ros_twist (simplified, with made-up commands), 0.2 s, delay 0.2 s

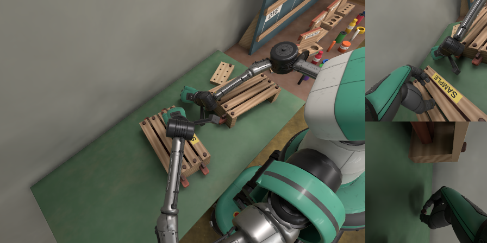R 624 -17 22, 39 -58 -71, 83 56 0, 2, tips 15 35 124, 15 61 126, 7 44 66, -9 41 58, -21 40 53. L 450 200 190, 4 -4 -100, -86 50 -5, 42, tips 15 -18 125, 24 -75 125, 6 -75 126, -10 -40 66, -21 -39 60. Base. Camera 157 421 828, 41 -32 -85, -69 -72 -6

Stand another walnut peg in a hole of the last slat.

right_twist: {linear: {x: -0.019, y: -0.011, z: 0.095}, angular: {x: 0.28, y: 0.04, z: -0.14}}
right_gripper: {position: 0.000}
right_thumb: {thumb_x: 0.000, thumb_y: 0.000, thumb_z: 0.000}
right_index: {index_x: 0.003, index_y: 0.004, index_z: 0.005}
right_middle: {middle_x: 0.000, middle_y: 0.000, middle_z: 0.005}
right_ring: {ring_x: 0.000, ring_y: 0.000, ring_z: 0.000}
right_little: {little_x: 0.000, little_y: 0.000, little_z: 0.000}
left_twist: {linear: {x: 0.000, y: 0.000, z: 0.000}, angular: {x: 0.00, y: 0.00, z: 0.00}}
left_gripper: {position: 0.042}
left_thumb: {thumb_x: 0.000, thumb_y: 0.000, thumb_z: 0.000}
left_index: {index_x: 0.000, index_y: 0.000, index_z: 0.000}
left_middle: {middle_x: 0.000, middle_y: 0.000, middle_z: 0.000}
left_ring: {ring_x: 0.000, ring_y: 0.000, ring_z: 0.000}
left_little: {little_x: 0.000, little_y: 0.000, little_z: 0.000}
cmd_vel: {linear: {x: 0.000, y: 0.000}, angular: {z: 0.00}}
